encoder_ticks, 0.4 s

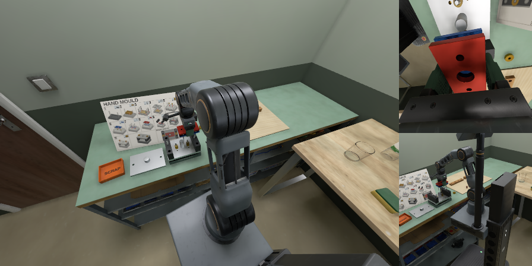R joints 7 14 109 0 57 -88, 470 -47 183, -1 0 -100, 99 -15 -1, 58. Torso joints 529. Base. Head -28 48. Camera 10 129 696, 59 -31 -74, -47 -88 0
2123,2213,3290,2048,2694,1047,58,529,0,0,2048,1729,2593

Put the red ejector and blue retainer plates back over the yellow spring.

2057,2239,3296,2051,2661,1111,47,529,0,0,2048,1730,2593
